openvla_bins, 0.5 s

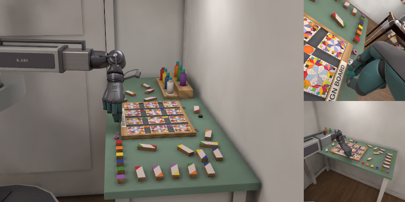R -129 64 1349, -1 94 33, -4 33 -94, 9, tips 16 35 121, 23 60 122, 6 59 123, -8 30 71, -17 31 64. Base. Camera 557, 0 -94 -34

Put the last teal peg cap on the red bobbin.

153 78 196 129 78 111 0 128 130 127 128 128 128 128 127 128 128 128 126 128 127 126 128 128 128
